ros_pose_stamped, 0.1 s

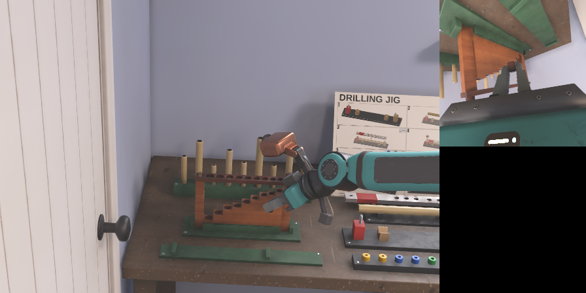R 638 -266 127, 73 -21 -65, 28 96 1, 15. Camera 376 1212 1008, 23 -87 -44, -96 -28 3
pose: {position: {x: 0.6382, y: -0.2660, z: 0.1274}, orientation: {x: 0.132, y: 0.900, z: -0.058, w: 0.412}}
gripper: {position: 0.0151}

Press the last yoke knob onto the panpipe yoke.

pose: {position: {x: 0.6936, y: -0.2755, z: 0.1567}, orientation: {x: 0.145, y: 0.895, z: -0.066, w: 0.416}}
gripper: {position: 0.0000}
